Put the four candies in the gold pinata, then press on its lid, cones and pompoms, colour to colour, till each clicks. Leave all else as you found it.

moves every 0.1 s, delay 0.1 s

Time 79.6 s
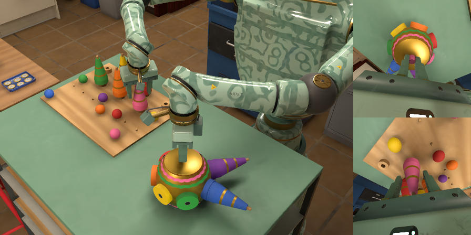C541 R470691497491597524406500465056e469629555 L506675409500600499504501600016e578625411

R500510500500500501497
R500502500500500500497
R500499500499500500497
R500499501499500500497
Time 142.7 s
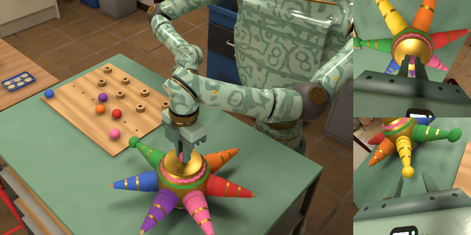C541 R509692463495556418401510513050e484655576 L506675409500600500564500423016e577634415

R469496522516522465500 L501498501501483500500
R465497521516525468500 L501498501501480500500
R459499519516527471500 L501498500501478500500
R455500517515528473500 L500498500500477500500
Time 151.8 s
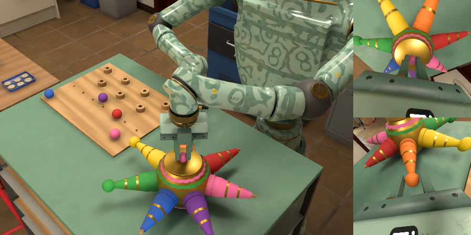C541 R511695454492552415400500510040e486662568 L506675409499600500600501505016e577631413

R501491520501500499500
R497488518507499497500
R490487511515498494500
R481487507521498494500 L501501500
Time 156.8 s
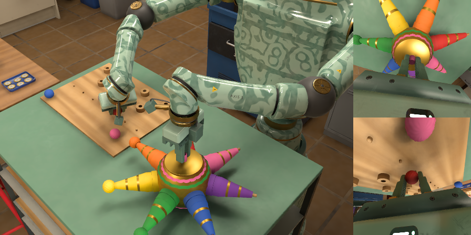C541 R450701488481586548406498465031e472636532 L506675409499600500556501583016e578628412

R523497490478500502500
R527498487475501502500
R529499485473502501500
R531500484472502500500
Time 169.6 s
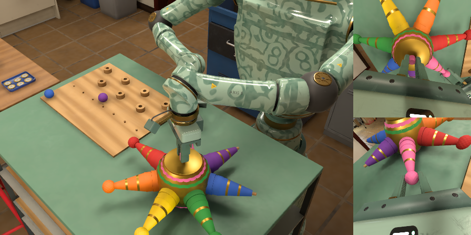C541 R510695456493553415400500508031e486661570 L506675409499600498467502594016e578624411

hold
hold
R500499497 L500509505
R501499501 L500508503
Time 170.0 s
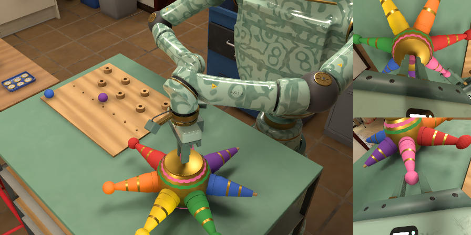C541 R510695456493553416400500508031e486661569 L506675409499600498467502594016e578624411

R501499502
hold
hold
R500500501499499500510 L501506502
R500499503499499500519 L501503503
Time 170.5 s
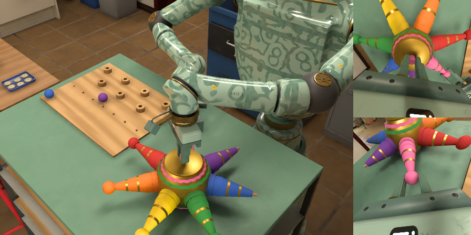C541 R510695456493552415400500508031e486661570 L506675409499600499467501594016e578624411

R501496513500500500500
R501493522501501498500
R496494525502506489500 L501501503
R489498524504511478500 L500499503501500499500
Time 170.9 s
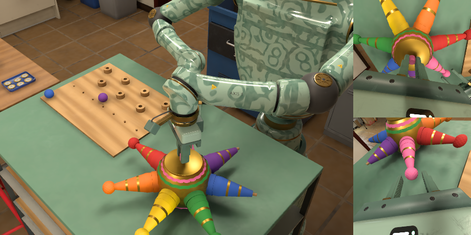C541 R510693461493553415400501509050e486658575 L506675409499600498467501594016e578624411

R484501524507516469500 L500498501501495499500
R480502525509521464500 L501498501501488500500
R476501527510525464500 L501498500500483500500
R472501527510526466500 L501498500500481499500
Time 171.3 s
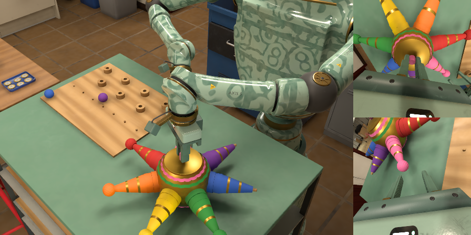C541 R504693470498560420410535528050e483647584 L505675409500600500462500592016e578624411

R467501527511529468500 L500498501500478500500
R462500526512531471500 L501498501500477500500
R457499527512533473500 L501498500500476500500
R454498528511534474500 L501498500500477500500
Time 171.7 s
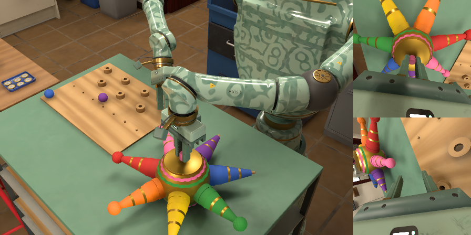C541 R489694483501574433464563569050e482634590 L506675409500600499431501573016e578622411

R451498530511535474500 L501498501500478500500
R450498530510535475500 L501498501501479500500
R448496531509535475500 L501498501501482500500
R447496532508534474500 L501499500500486500500
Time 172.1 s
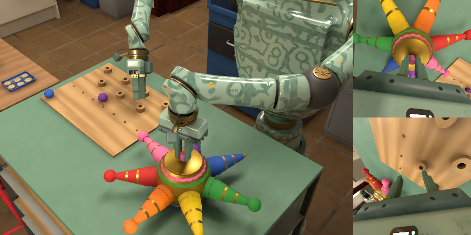C541 R467693496501584445529552580050e482625594 L506675409500600499411501545016e578621410

R446496533506534472500 L500501500500492500500
R449496532504532473500 L500503501
R454497530504528474500
R462499523503523478500 L501503501
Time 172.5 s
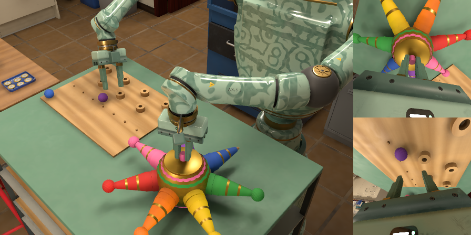C541 R444692510510587451580522556050e481625592 L506675409501600499406501533016e578620411

R478506510502515486500
R493512499501506494500
R500509496
hold
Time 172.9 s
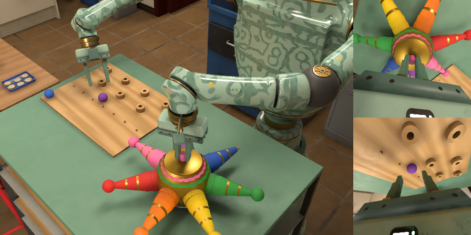C541 R433694515519584450593500536050e479631586 L506675409500600499405501533016e578620411

R500501500
hold
R501501500
R502506496
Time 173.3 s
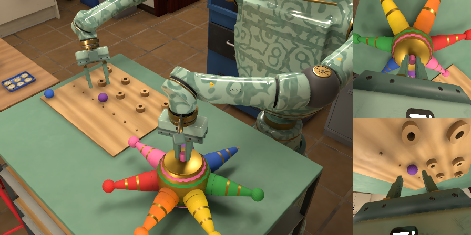C541 R433695515519585450593500536050e479632586 L506675409500600499405501533016e578620411

R503512492
R505518489
R505519488500501500500
R504517490
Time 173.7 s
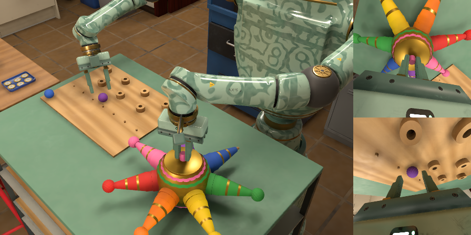C541 R434700512519585450593500536050e478635584 L506675409500600499405501533016e578620411

R503513492
R502507496
hold
hold
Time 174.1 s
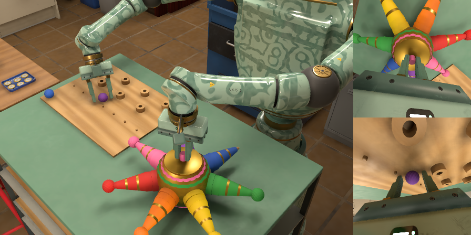C541 R435706508519585450594500535050e478638581 L506675409500600499405501533016e578620411

R500499500500500500460
R500499500500500500460
R500499500500500500460
R501499501500500500490
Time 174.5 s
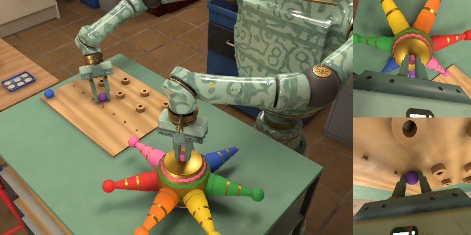C541 R435706508519585450594500535031e478638581 L506675409500600499405501533016e578620411

R501500501500500500490
R500500500500500500490
hold
hold
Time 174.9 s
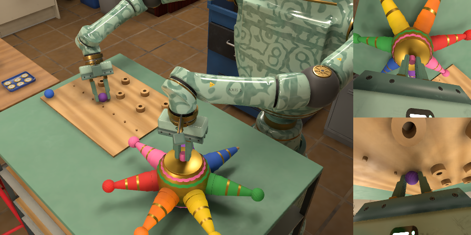C541 R435706508519585450594500535031e478638581 L506675409500600499405501533016e578620411

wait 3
R502490499500499501500
R505480498500496503500
R514481492498488510500
R525488486497480517500
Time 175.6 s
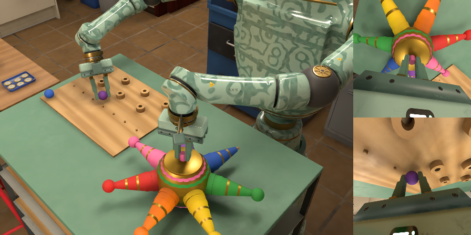C541 R436702508518585451593502537031e478636583 L506675409500600499405501533016e578620411

R533491481497473522500
R538491478496468525500
R539492476496467525500
R539494476495467525500
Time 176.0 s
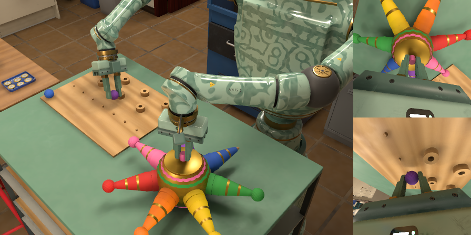C541 R447697502510587452572527564031e480632588 L506675409500600499405501533016e578620411

R539496475494467525500
R540497475494467525500
R540498475493467526500
R539500476492467526500
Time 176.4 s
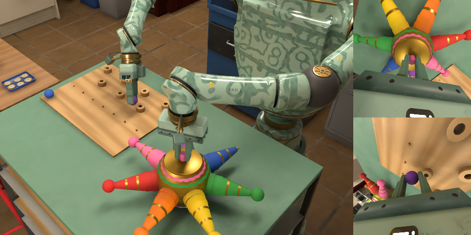C541 R464695491501585448518551584031e481633588 L506675409500600499405501533016e578620411

R540502476492467526500
R540504476491468527500
R540503477490469528500
R540502479489470529500
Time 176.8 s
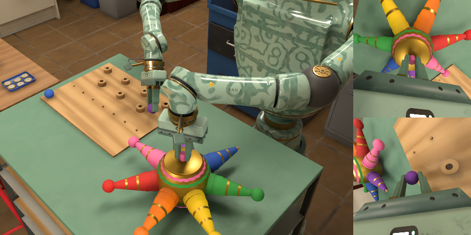C541 R484696479496577436449554568031e482641586 L506675409500600499405501533016e578620411

R540500482489471531500
R539498484489473532500
R536497485489476531500
R530497486491481527500
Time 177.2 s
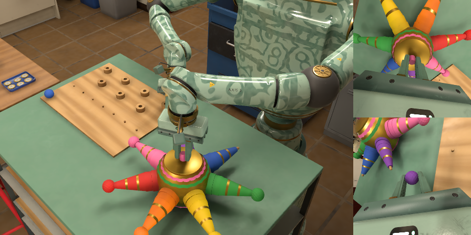C541 R501696471494563422408527528031e485651583 L506675409500600499405501533016e578620411

R519498486494488518500
R508499485497494509500
R502499490
hold
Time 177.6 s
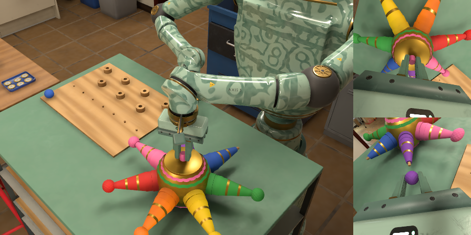C541 R510695464493553415400500508031e488659579 L506675409500600499405501533016e578620411

hold
R500500500
hold
R500500497 L501504501
R500499492499500500500 L501506501
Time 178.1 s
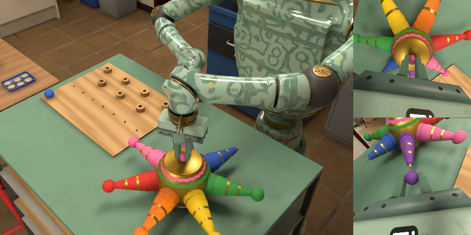C541 R510695464494553415400500508031e488660578 L506675409500600499405501533016e578620411

R500499489 L501507501
R499500489 L501509501
R499500490
R499500490
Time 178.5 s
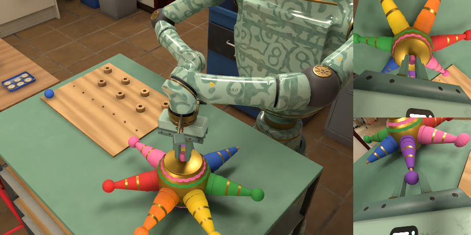C541 R510695460494552415400500508032e488662574 L506675409500600499405500533016e578620411

R499500490
R499500491 L501509503
R499499491
R499499489
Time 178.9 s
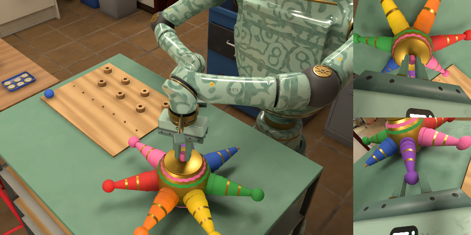C541 R510695457493553415400500508032e488663571 L506675409500600499405500532016e578620411

R499500488 L501509504
hold
hold
hold
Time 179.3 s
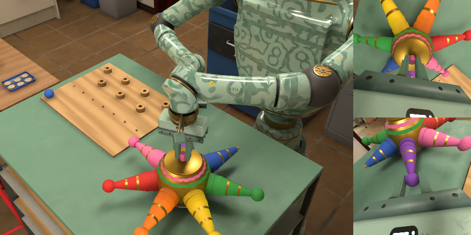C541 R510695455494553415400500508032e488664570 L506675409500600498405501532016e578620410

R499499497 L501509502
R500499500 L501508501
R500500500 L501508501
R500500500
hold
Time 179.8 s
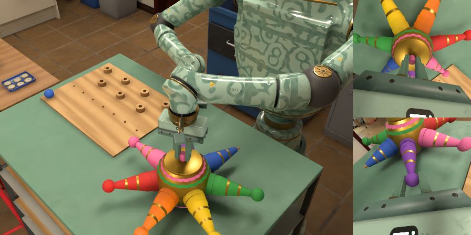C541 R510695455494552415400500508031e488663570 L506675409500600499405500532016e578620410

hold
R500500500500500500510 L501506500
R500499502500500500519 L501504501
R501496511 L501503501
R500493520500502498500
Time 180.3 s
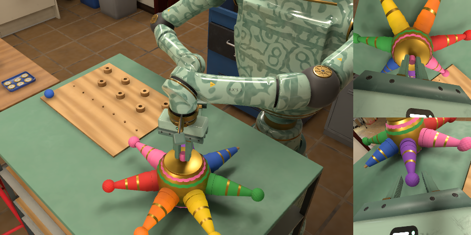C541 R510694456494552415400500507050e488663571 L506675409500600499405500532016e578620410

R496492522499506490500 L501501501
R490494520499512480500 L501499501501499499500
R485495519500517472500 L501498501501494499500
R481495520501520467500 L501498501501488500500
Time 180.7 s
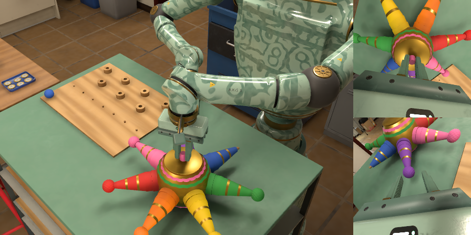C541 R508692464494553415403515517050e487658580 L506675409500600499405501532016e578620411

R478495520501523465500 L501498501500483500500
R475496519501525466500 L501498500500481500500
R469498519502527468500 L500498500500478500500
R463500518503529470500 L500498500500476500500
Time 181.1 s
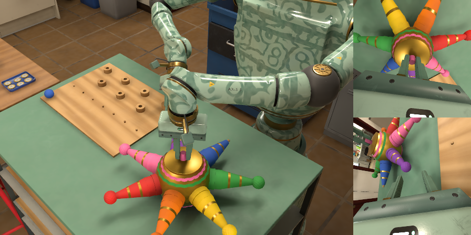C541 R500690472495556418427554542050e487648589 L506675410501600499401501513016e578619410

R454502517503533472500 L500498501501476500500
R448503517503537475500 L501498501501477500500
R443504517502539478500 L501498501500478500500
R440504518501540480500 L501498500500479500500
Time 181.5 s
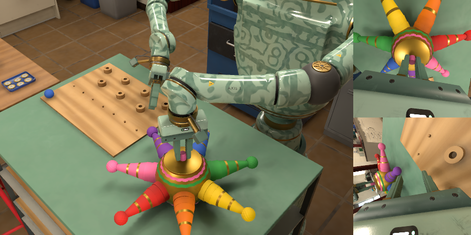C541 R479691480483565426491574567050e486641592 L506675409501600500404501472016e578617411

R440503519499541481500 L501498500500482500500
R440502521496542481500 L501499501500486500500
R442502522494542483500 L501501501500492500500
R443501523493541484500 L500503501
